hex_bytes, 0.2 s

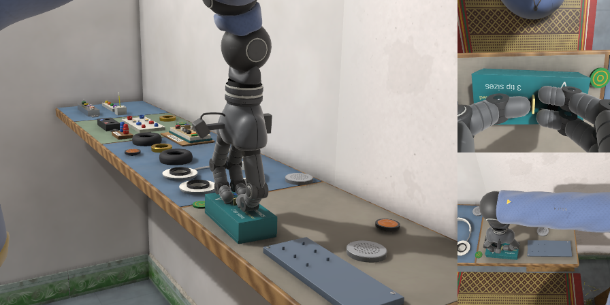R 17 324 870, -4 100 7, -39 -8 92, 8, tips 0 -16 157, 15 14 160, -15 15 160. Camera 361, 0 26 97, 100 0 0

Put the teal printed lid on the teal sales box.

800800800800800800E478007DC809800800800800800800
